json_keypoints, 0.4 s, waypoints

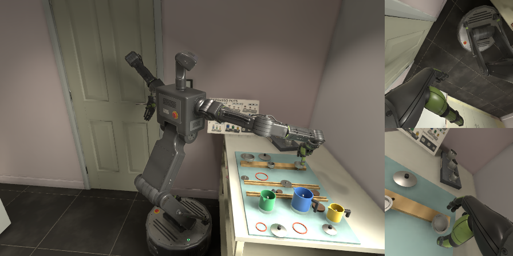R 359 -651 95, 1 1 -100, 87 50 1, 74, tips 15 3 125, 24 91 125, 6 91 125, -10 40 66, -21 39 59. L 24 378 162, -88 -37 -30, -21 -25 94, 96, tips 15 12 123, 21 -106 124, 4 -106 125, -13 -107 122, -28 -104 102. Base. Camera -862 -973 785, 65 64 -42, 71 -71 2
{"right": {"points": [357.0, -651.6, 214.8, 317.8, -674.2, 94.2, 399.3, -627.7, 95.4], "thumb": [14.6, 2.6, 124.6], "index": [23.7, 91.2, 125.4], "middle": [6.2, 91.5, 125.0], "ring": [-9.8, 40.1, 65.7], "little": [-21.0, 38.9, 59.4]}, "left": {"points": [130.0, 422.5, 197.6, 12.0, 363.6, 216.7, 36.5, 393.0, 107.2], "thumb": [15.0, 12.0, 123.1], "index": [21.1, -105.7, 124.2], "middle": [4.0, -106.2, 125.3], "ring": [-12.5, -106.9, 121.5], "little": [-28.1, -104.4, 102.2]}, "base": [0.0, 0.0, 0.000]}

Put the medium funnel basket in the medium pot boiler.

{"right": {"points": [354.9, -652.4, 210.7, 314.9, -675.6, 90.5, 396.4, -628.7, 91.0], "thumb": [14.7, 3.3, 124.6], "index": [23.6, 91.4, 125.4], "middle": [6.1, 91.7, 125.1], "ring": [-9.9, 40.1, 65.7], "little": [-20.8, 38.8, 59.4]}, "left": {"points": [130.2, 422.7, 197.3, 12.2, 363.8, 216.7, 36.5, 393.3, 107.1]}, "base": [-0.1, 0.0, -0.001]}
